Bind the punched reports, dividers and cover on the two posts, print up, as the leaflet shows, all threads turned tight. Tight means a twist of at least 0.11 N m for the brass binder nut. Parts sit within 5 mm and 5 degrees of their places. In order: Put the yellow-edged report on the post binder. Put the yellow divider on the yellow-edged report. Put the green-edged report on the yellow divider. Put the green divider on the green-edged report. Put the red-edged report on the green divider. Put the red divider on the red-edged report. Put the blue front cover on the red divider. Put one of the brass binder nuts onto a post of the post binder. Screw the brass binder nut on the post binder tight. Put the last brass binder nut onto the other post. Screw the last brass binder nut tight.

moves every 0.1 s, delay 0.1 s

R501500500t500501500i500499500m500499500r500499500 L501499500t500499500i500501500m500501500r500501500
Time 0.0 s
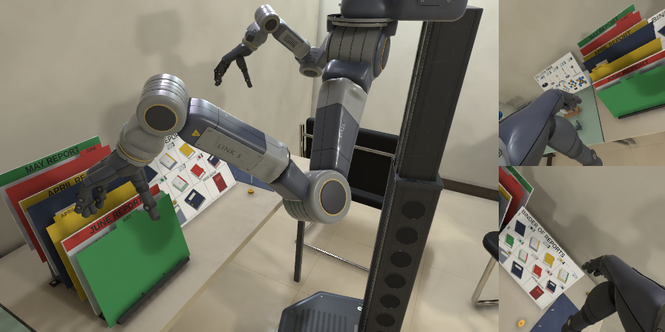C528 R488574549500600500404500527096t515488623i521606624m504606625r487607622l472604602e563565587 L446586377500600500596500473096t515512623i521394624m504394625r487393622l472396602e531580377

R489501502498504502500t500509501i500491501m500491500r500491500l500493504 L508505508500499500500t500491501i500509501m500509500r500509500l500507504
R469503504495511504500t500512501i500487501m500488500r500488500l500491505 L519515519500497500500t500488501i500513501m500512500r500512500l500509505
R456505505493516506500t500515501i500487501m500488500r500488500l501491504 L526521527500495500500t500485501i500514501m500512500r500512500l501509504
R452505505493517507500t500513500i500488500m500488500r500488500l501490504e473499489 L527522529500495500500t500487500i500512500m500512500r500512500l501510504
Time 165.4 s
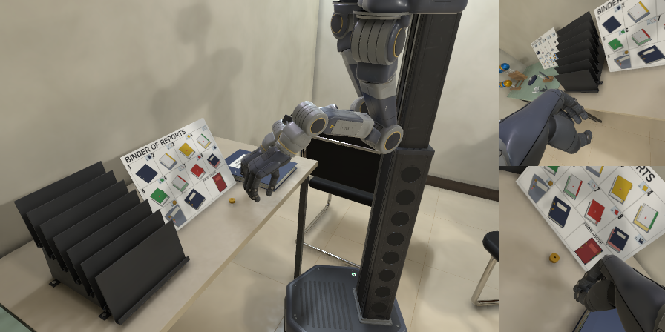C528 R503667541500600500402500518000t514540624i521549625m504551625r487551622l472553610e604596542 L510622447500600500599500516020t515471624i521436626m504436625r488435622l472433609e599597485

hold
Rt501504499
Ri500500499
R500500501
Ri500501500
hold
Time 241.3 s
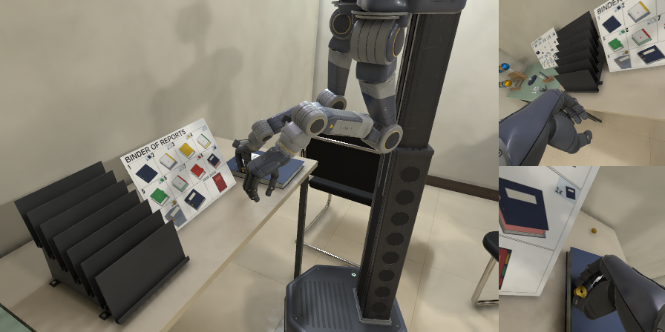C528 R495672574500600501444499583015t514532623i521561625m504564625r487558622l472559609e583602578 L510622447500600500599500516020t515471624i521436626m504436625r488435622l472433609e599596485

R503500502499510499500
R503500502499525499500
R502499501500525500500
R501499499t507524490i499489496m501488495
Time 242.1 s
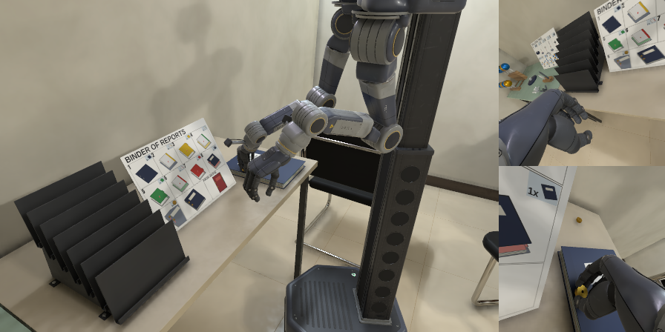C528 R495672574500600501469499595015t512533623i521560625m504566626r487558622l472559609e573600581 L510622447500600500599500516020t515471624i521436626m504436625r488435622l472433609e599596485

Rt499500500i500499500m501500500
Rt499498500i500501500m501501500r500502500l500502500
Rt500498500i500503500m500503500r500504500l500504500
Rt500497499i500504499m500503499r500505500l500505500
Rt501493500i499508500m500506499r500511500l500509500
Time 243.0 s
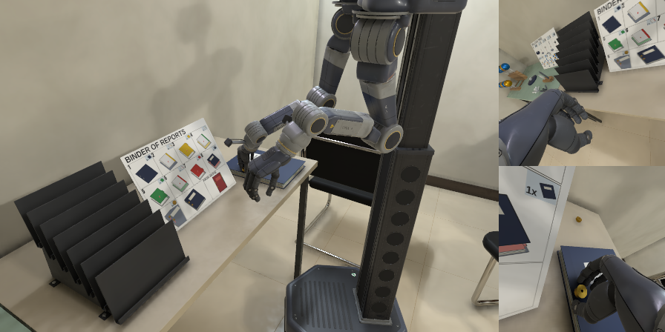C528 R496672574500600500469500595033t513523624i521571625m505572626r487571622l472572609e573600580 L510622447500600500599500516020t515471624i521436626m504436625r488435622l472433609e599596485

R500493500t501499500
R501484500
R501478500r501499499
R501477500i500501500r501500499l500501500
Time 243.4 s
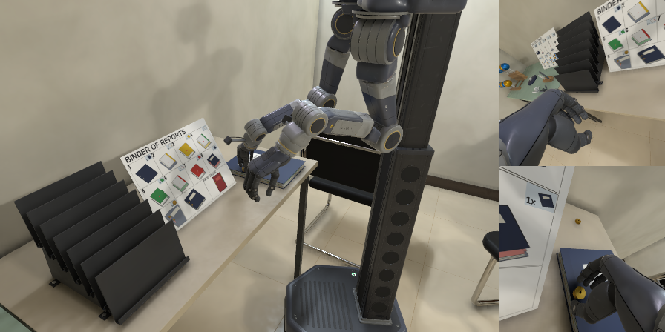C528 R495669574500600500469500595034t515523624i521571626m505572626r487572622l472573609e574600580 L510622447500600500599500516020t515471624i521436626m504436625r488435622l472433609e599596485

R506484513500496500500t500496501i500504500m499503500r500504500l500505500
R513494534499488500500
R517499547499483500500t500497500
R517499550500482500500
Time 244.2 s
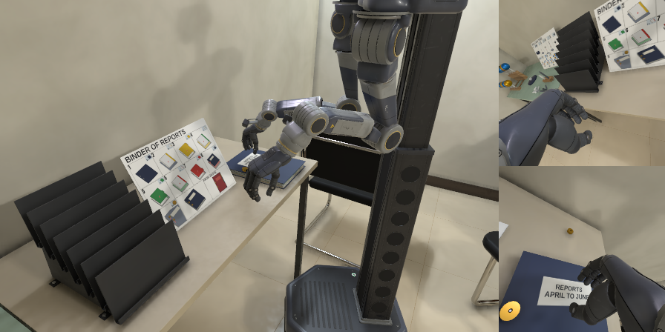C528 R504662603501600499438501579041t514519624i521575626m504575626r487576622l472578609e595602562 L510622447500600500599500516020t515471624i521436626m504436625r488435622l472433609e599596485

R518500551501481500500
R518500551501482500500
R517500549501482501500
R516500547500482501500
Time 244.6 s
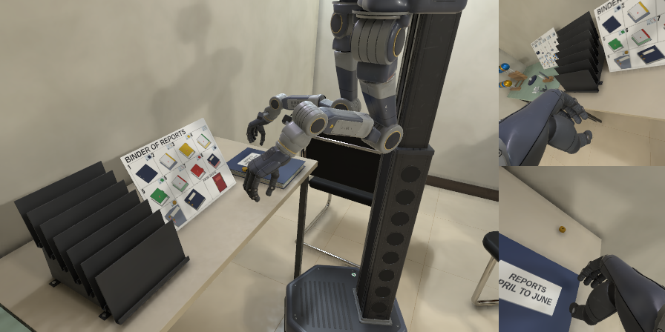C528 R511662629500600500418500557042t514519624i521575626m504575626r487576622l472578609e591603566 L510622447500600500599500516020t515471624i521436626m504436625r488435622l472433609e599596485

R515499543500484500500e493499535
R513499538501486500500e497497536
R510499525501490500500
R505499510
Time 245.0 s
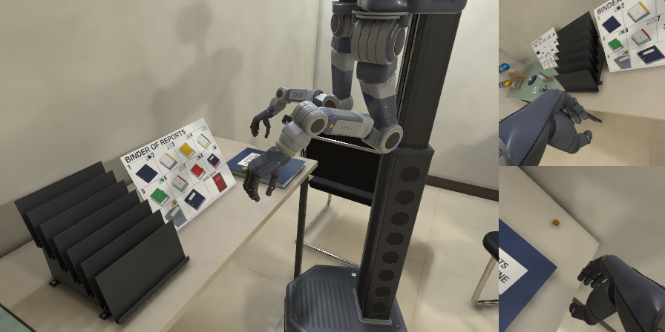C528 R516663646500600500408500539042t514519624i521575626m504575626r487576622l472578609e589602578 L510622447500600500599500516020t515471624i521436626m504436625r488435622l472433609e599596485

R501499500500499500500
R500499498
hold
hold
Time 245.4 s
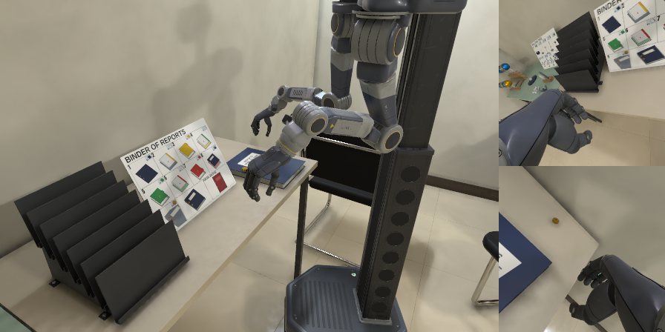C528 R517663648500600500406500535042t514519624i521575626m504575626r487576622l472578609e588602581 L510622447500600500599500516020t515471624i521436626m504436625r488435622l472433609e599596485

hold
hold
hold
B501500501
B508500505
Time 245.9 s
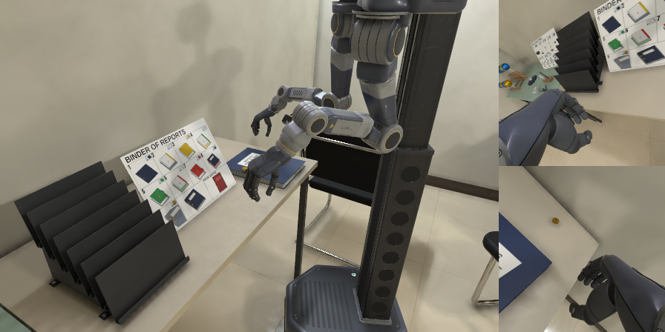C528 R517663649500600500406500535042t514519624i521575626m504575626r487576622l472578609e588602581 L510622447500600500599500516020t515471624i521436626m504436625r488435622l472433609e599596485

B520500512
R498500499 B533501521
B543501527
B550501531
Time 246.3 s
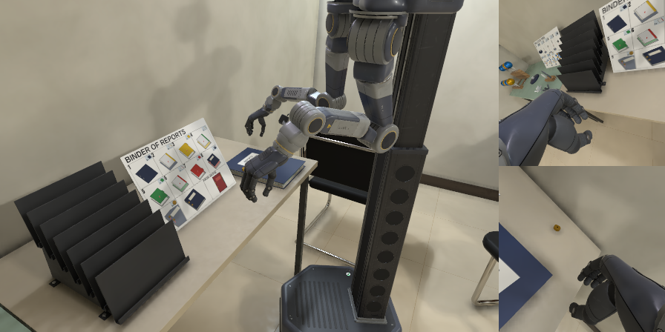C528 R502662645499600500405499531042t514519624i521575626m504575626r487576622l472578609e572602581 L504622444499600500598501521020t515471624i521436626m504436625r488435622l472433609e588596485

B552501533
B550502532
B544502528
B535501522
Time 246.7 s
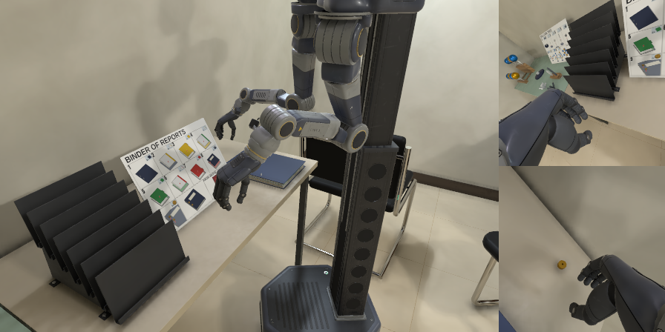C528 R465663636500600500402500521042t514519624i521575626m504575626r487576622l472578609e544602578 L487622436501600500595500530020t515471624i521436626m504436625r488435622l472433609e569596486

B522500515
B509500506
hold
hold
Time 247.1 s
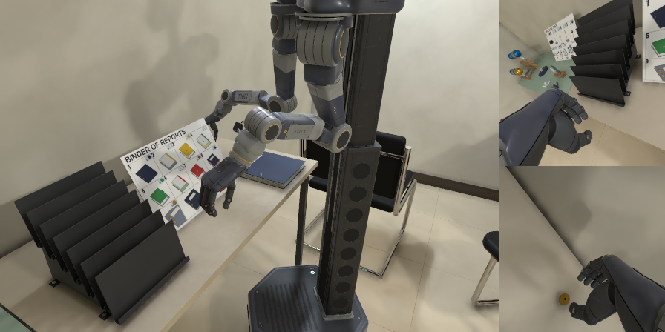C528 R453663631500600500402500518042t514519624i521575626m504575626r487576622l472578609e536602577 L482623432501600500594499534020t515471624i521436626m504436625r488435622l472433609e564596486

hold
hold
hold
hold
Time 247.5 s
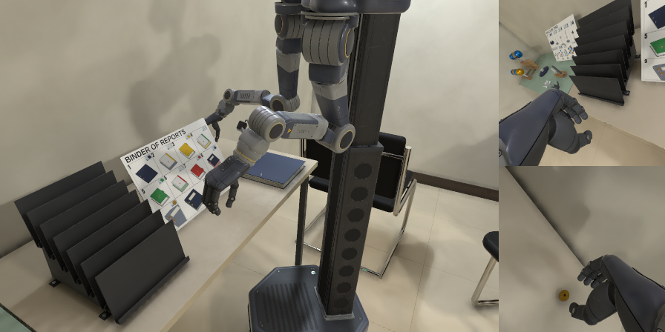C528 R454663631500600500402500518042t514519624i521575626m504575626r487576622l472578609e536602578 L483622432500600500594500534020t515471624i521436626m504436625r488435622l472433609e564596485

hold
hold
R502509499
R502519499
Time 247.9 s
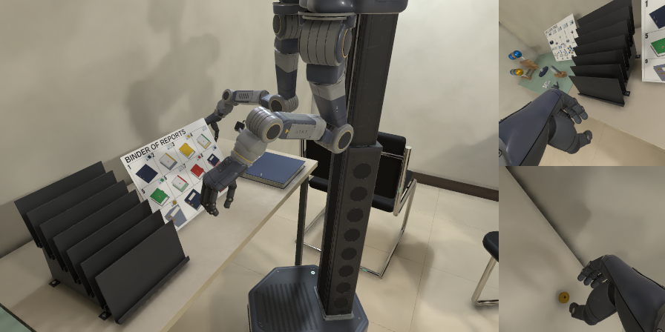C528 R454663631500600500402500518042t514519624i521575626m504575626r487576622l472578609e536602577 L483622432500600500594500534020t515471624i521436626m504436625r488435622l472433609e564596485

R501521499
R501520500t501501500i500499499r500499500l500499500
R502518500
R502516499i500499500m500499500r500498500l500498500
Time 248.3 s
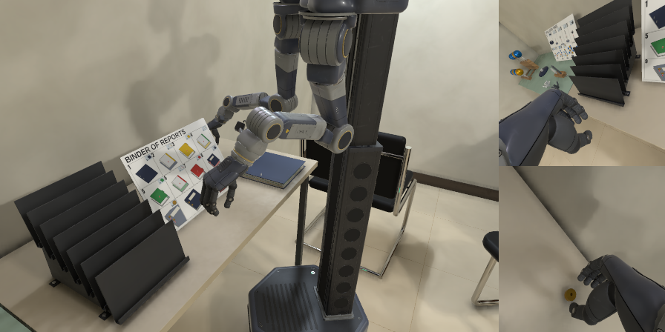C528 R454671631500600500402500518041t515519624i521575626m504575626r487576622l472578609e535601579 L483622432500600500594500534020t515471624i521436626m504436625r488435622l472433609e564596485

R502514499t500505499i500497500m500498499
R501511499t500501500i500499500 L501500499
R500506500
hold
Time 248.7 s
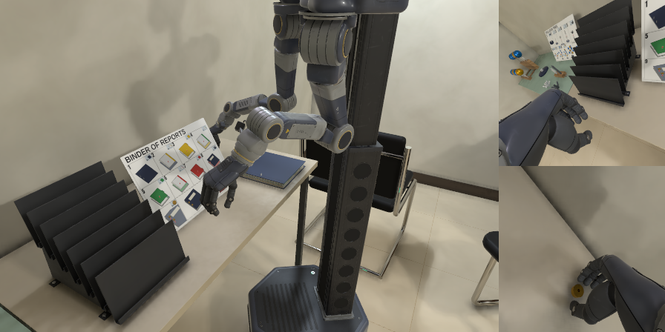C528 R454678631500600500402500518036t515522624i521572625m504573625r487574622l472576609e534601580 L483622432500600500594500534020t515471624i521436626m504436625r488435622l472433609e564596485

hold
R502499499t500503500i500497500m500497500r500495500l500495500
Rt500504500i500496500m500496500
Rt500504500i500496500m500496500r500494500l500495500
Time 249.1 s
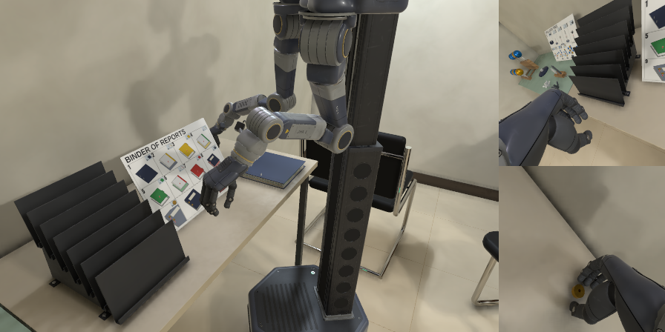C528 R454679631500600500402500518036t515521624i521572625m504572625r487573622l472575609e534601581 L483622432500600500594500534020t515471624i521436626m504436625r488435622l472433609e564596485

Rt500504500i500496500m500496500r500494500l500495500
Rt500503500i500496500m500496500r500494500l500495500
Rt500504500i500496500m500496500r500494500l501495500
Rt500504500i500496500m500496500r500494500l501495500
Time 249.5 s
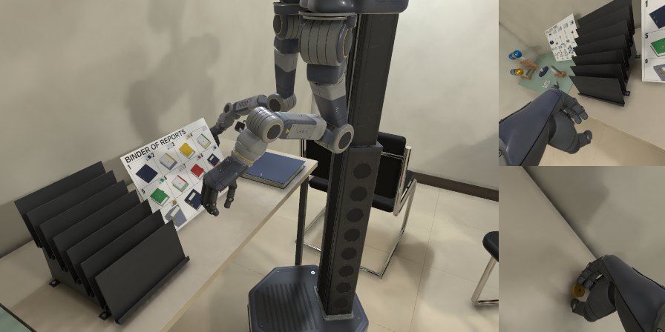C528 R454679631500600500402500518025t515526624i521566625m504566625r487564622l472567609e534601581 L483622432500600500594500534020t515471624i521436626m504436625r488435622l472433609e564596485

Rt500504500i500496500m500496500r500494500l500495500
Rt500504500i500498500m500496500r500494500l500495500
Rt500499500i500501500m500496500r500494500l500495500
Rm500496501r500494500l500495500
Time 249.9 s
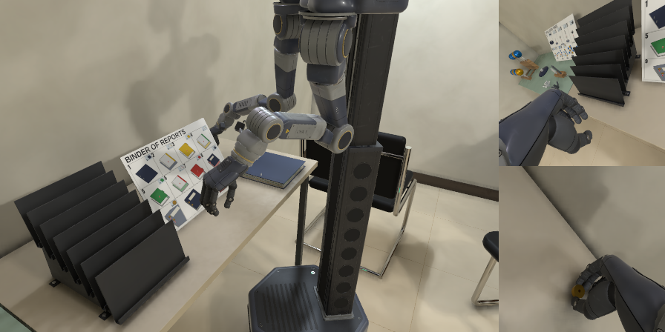C528 R454679631500600500402500518019t515529625i521564626m504561625r487556622l472561609e534601581 L483622432500600500594500534020t515471624i521436626m504436625r488435622l472433609e564596485

Rt500503499i500498499m500501500r500502500l500499500
Rt500509498i500495499m500501499
Rt500509498
R501498499m501499499
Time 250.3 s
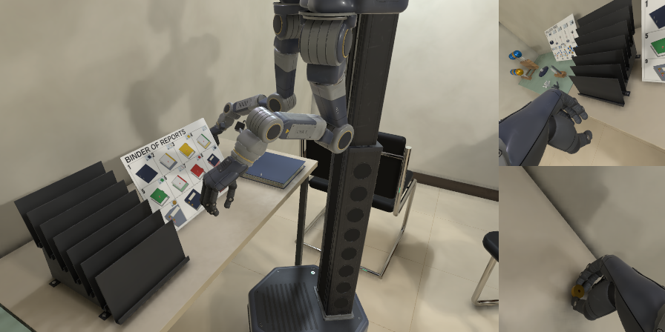C528 R454679631500600500402500518018t515530624i521564625m504561625r487556622l472559609e534601581 L483622432500600500594500534020t515471624i521436626m504436625r488435622l472433609e564596485

R501489499t501508499i500494499m501498500
R501478500
R500473500t501507498
R501475499m500497499
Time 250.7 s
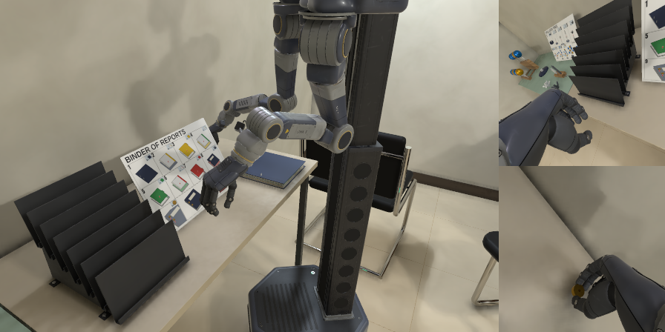C528 R454673631500600500402500518017t515531625i521564626m504562625r487557622l472559609e535602578 L483622432500600500594500534020t515471624i521436626m504436625r488435622l472433609e564596485

R501484499t502508498
Rt502509498i499493498
Rt502511497
Ri499492498
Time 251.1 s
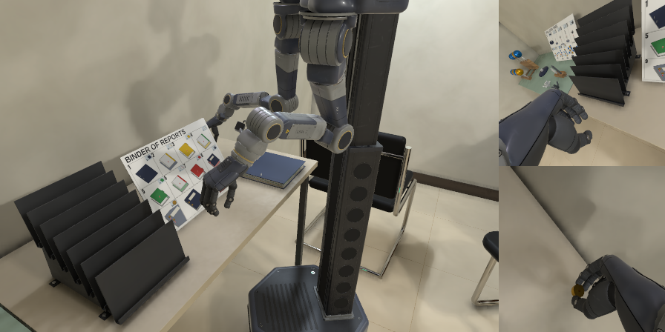C528 R454667631500600500402500518017t516531624i521564626m504561625r487557622l472559609e536602577 L483622432500600500594500534020t515471624i521436626m504436625r488435622l472433609e564596485

hold
Rt501510497
hold
R500498499
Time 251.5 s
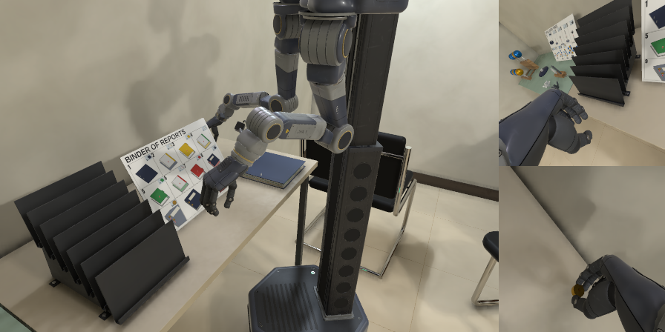C528 R454667631500600500402500518016t516531624i521564626m504561625r487557622l472559609e536602577 L483622432500600500594500534020t515471624i521436626m504436625r488435622l472433609e564596485

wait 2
R501499500
hold
R510495493500496500500
R526487480500489500500
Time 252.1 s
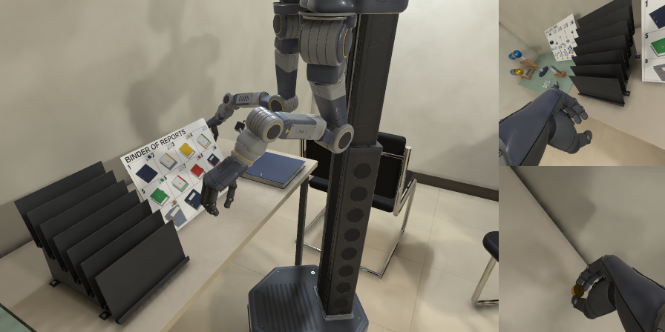C528 R455667631500600500401500517016t516531624i521564626m504561625r487557622l472559609e536602576 L483622432500600500594500534020t515471624i521436626m504436625r488435622l472433609e564596485

R537482469500485500500
R540480466500483500500
R539481465500481500500
R537482465499481500500
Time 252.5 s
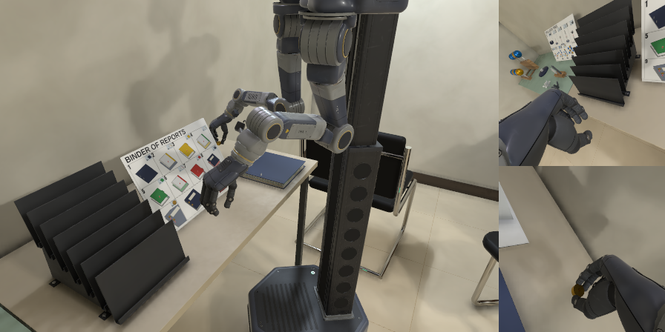C528 R470659619499600501400499494016t516531624i521564626m504561625r487557622l472559609e541603560 L483622432500600500594500534020t515471624i521436626m504436625r488435622l472433609e564596485

R534483465499481499500
R531484465499480499500
R529485465499480499500
R526486465499481499500
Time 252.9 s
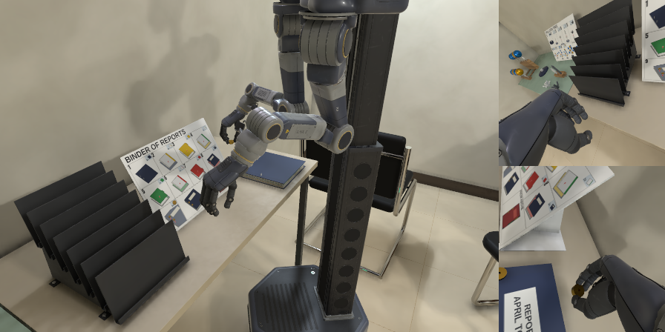C528 R483653606499600500405500469016t516531624i521564626m504561625r487557622l472559609e542601550 L483622432500600500594500534020t515471624i521436626m504436625r488435622l472433609e564596485

R523487465500481500500e500494478
R520488465500480500500e500494479
R516489465499480499500
R513490465499480499500
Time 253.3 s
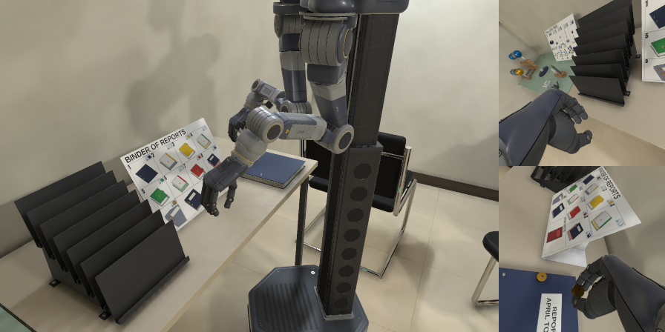C528 R493647591499600501417500444016t516531624i521564626m504561625r487557622l472559609e543599540 L483622432500600500594500534020t515471624i521436626m504436625r488435622l472433609e564597485

R510491466499481500500
R507493466499481500500
R503494466500481500500
R500495466500481500500t500509498i500491497e511494492
